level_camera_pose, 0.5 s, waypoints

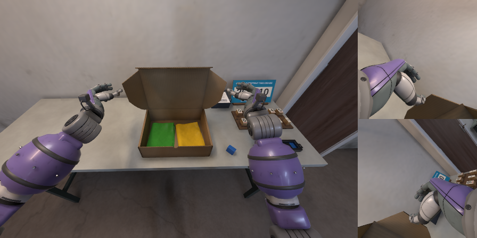R 230 290 458, -51 14 85, 86 0 52, 44, tips 15 18 124, 23 77 126, 6 77 126, -10 40 65. L -267 292 455, 49 14 86, 87 0 -49, 44, tips 15 -17 124, 24 -77 125, 6 -77 125, -10 -40 66. Base. Head 0 46. Camera 1385, 0 72 70, 100 0 0
R558573365449514585586500552044t500500500i500500500m500500500r500500500 L433573364549514586587500451044t500500500i500500500m500500500r500500500 B500500500 E500500

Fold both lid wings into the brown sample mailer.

R564572370459514590591500542044r500500501 L427573370539514591592500461044t500499500
